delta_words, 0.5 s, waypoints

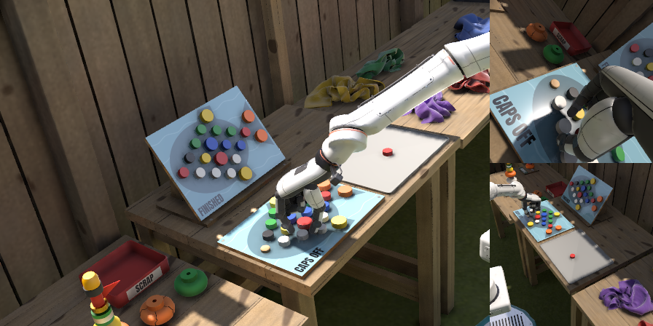R 3 900 1280, -1 100 1, -96 -1 27, 21, tips 21 37 177, 22 95 178, 10 64 91, -14 60 80, -32 58 73. Base. Camera 1764, -8 47 88, 99 16 0

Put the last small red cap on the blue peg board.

R right 83 up 21 away 110 cw 14 open 1t500500500i500500500m499500512r500498512l502497511 B500500500
